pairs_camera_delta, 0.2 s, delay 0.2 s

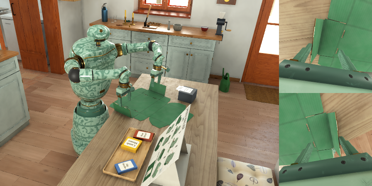R -98 59 1585, 0 86 51, -60 41 -69, 81. L 127 -74 1853, -7 90 44, -61 31 -73, 81. Base. Camera 893, 4 -88 -47

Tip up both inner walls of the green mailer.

R: position x=+9 y=-7 z=+15 rotation rx=+1.2 ry=+0.4 rz=-0.4 grip=-1 | L: position x=-14 y=+6 z=-12 rotation rx=-0.6 ry=-0.6 rz=+1.0 grip=-1 | base forward=+0 left=+0 turn_left=+0.0
